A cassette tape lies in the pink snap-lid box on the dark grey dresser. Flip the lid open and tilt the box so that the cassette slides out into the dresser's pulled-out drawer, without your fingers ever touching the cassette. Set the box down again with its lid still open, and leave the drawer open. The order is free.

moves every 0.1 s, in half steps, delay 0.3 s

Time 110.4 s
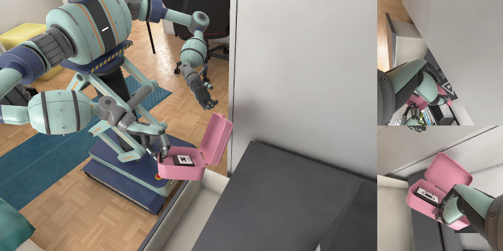C544 R462644368522580444597486518000t514537624i521548625m504550624r487551622e354577362 L508641438535450421481413546044t515483624i521424625m504424625r488423621e497619563

R485508478472484503500
R487504482479488501500t505537480i497478487m501494497r502489494
R489502488484492500500
R494500495
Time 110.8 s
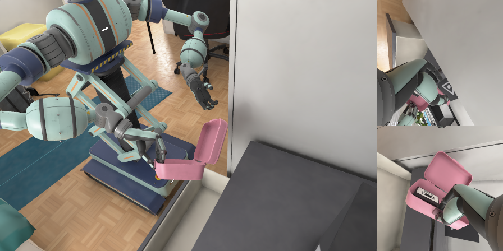C544 R459646362527567430595495532000t514537624i521547625m504550625r487552623e351581362 L508641438535450421481413546044t515483624i521424625m504424625r488423621e497619563

hold
R499496502
Rt506536481i497477488
hold
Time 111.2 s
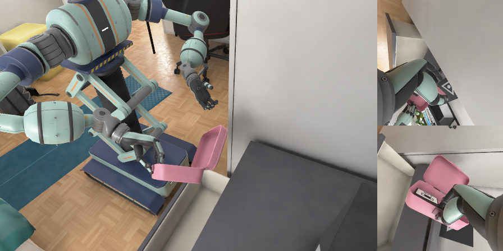C544 R458647359529560426593500537000t514537623i521548625m505551625r487552623e348582363 L508641438535450421481413546044t515483624i521424625m504424625r488423621e497619563

hold
hold
R499496502
hold
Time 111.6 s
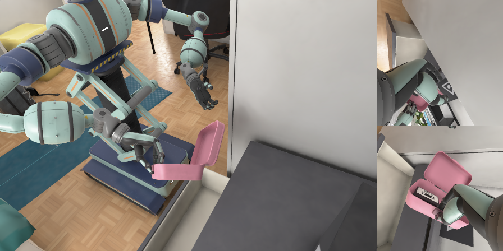C544 R458647359529560426593500536000t514537624i521548625m505550625r487552622e348582363 L508641438535450421481413546044t515483624i521424625m504424625r488423621e497619563

hold
Rr503488493
hold
R498508499498498496500
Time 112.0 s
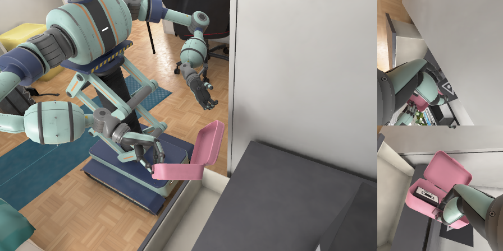C544 R458647359529560426593500536000t514537624i521548625m505550625r487552622e348582363 L508641438535450421481413546044t515483624i521424625m504424625r488423621e497619563

R501530496494494495500
R506558492489490491500t507536481r501489494
R510584487486486489500
R511598486483484486500
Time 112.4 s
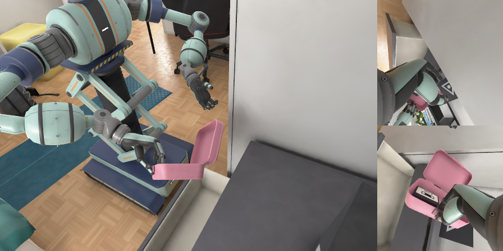C544 R459648359531559425593499537000t515537624i521548625m505550625r488552622e349582363 L508641439535450421481413546044t515483624i521424625m504424625r488423621e497619563

R511602486484484485500
R513600487484484485500
R513598487483484486500e558574513
R512592489483486489500
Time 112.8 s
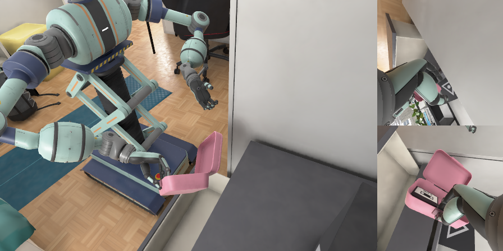C544 R462667355542548423588498547000t515537624i521547625m505551625r487553622e353592363 L508641438535450421481413546044t515483624i521424625m504424625r488423621e497619563

R513586490485486490500
R513582490485488490500
R512578492483490492500i497478488m499494497r502488493
R512576492482490491500e570570541
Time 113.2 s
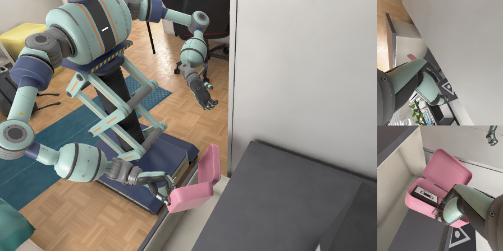C544 R465687352554535423583497556000t515537624i521547625m505551625r487553622e361607365 L508641438535450421481413546044t515483624i521424625m504424625r488423621e497619564

R512572492477488490500
R508556493476488488500
R500536497476490488500
R494512501476492488500
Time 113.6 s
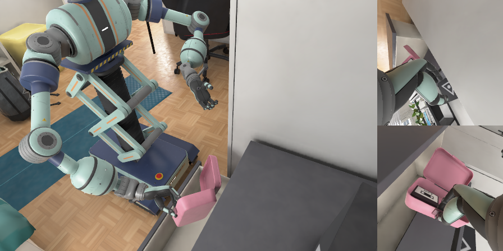C544 R469705350562521424578500563000t515537624i521547625m503551625r488553622e372621371 L508641438535450421481413546044t515483624i521424625m504424625r488423621e497619563

R492494504474492487500
R488484503473492486500
R486482502473492486500
R489484501476494488500
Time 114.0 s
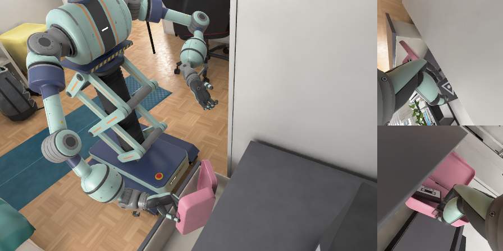C544 R469711349568502427573507568000t515537624i521547625m503551625r488553622e379633379 L508641438535450421481413546044t515483624i521424625m504424625r488423621e497619563

R493486502481496492500
R493488502489498494500t508537481m501495498r502490494
hold
hold
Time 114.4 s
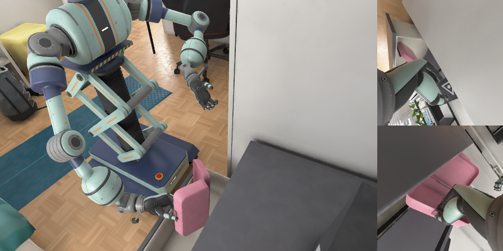C544 R468708349571483432570515570000t515537624i521547625m503550625r488552621e380637383 L508641438535450421481413546044t515483624i521424625m504424625r488423621e497619563

Rr500491495
hold
R498496503500498500500
hold
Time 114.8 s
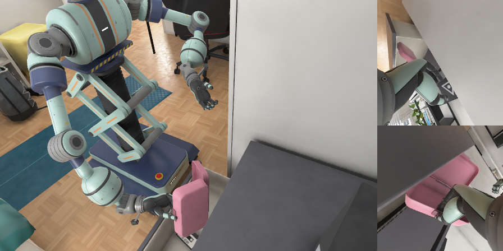C544 R467707349572479433570516570000t515536624i521547625m504551625r489553621e380638383 L508641438535450421481413546044t515483624i521424625m504424625r488423621e497619563

R498494503
R502484501502504501500
R508468499503512505500
R511448499509516507500
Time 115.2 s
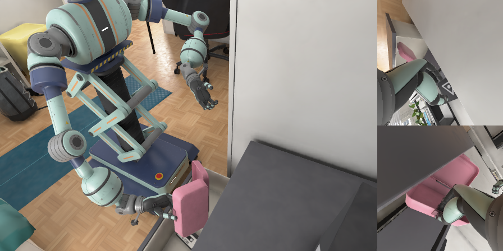C544 R467707349572479434569517570000t515537624i521547625m504551625r487553621e380638384 L508641438535450421481413546044t515483624i521424625m504424625r488423621e497619563

R510432503514518508500
R505420507519518508500e472438458
R496408515526516506500e466434460
R489398520532514502500t509537480i497480489e455434464
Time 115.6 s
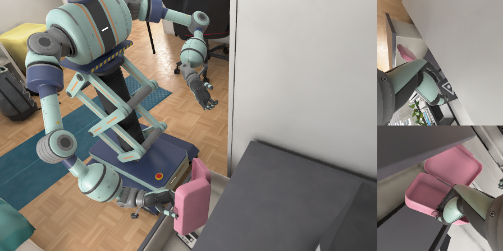C544 R469700348567486427575517564000t515536624i521547624m504551625r487553621e377631378 L508641438535450421481413546044t515483624i521424625m504424625r488423621e497619563

R483400525534510499500e453440473
R479404527535508497500
R478404524537508496500
R480410522537510496500
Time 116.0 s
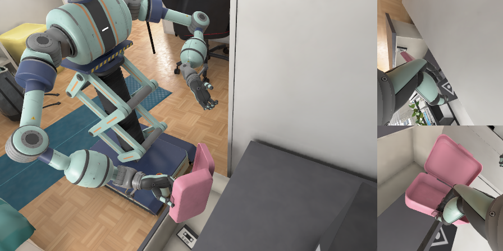C544 R468682351558504418581509558000t515536624i521547624m504551625r487553621e366616368 L508641438535450421481413546044t515483624i521424625m504424625r488423621e497619564

R485418522535512495500
R492426519535512495500
R502438514535514495500e507474495
R508448512532518495500
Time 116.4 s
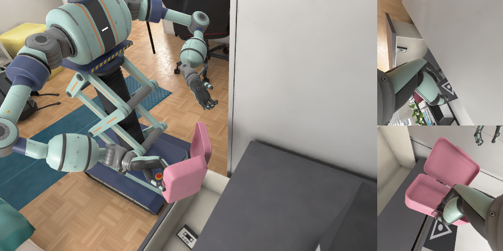C544 R464663356552525418585493552000t515536624i521547624m504551625r487553621e353604364 L508641439535450421481413546044t515483624i521424625m504424625r488423621e497619563

R514460508532520495500
R518468507532520495500
R521470506531520494500
R521470506529520495500
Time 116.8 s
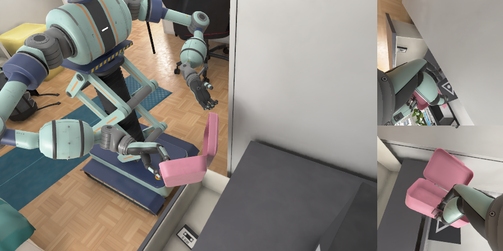C544 R464652359543544421590480538000t515537624i521548625m504551625r487553621e349597364 L508641438535450421481413546044t515483624i521424625m504424625r488423621e497619563

R521470506529520495500
R520468503529522495500i497477488m501494497
R520472503529522495500
R520470503531520494500
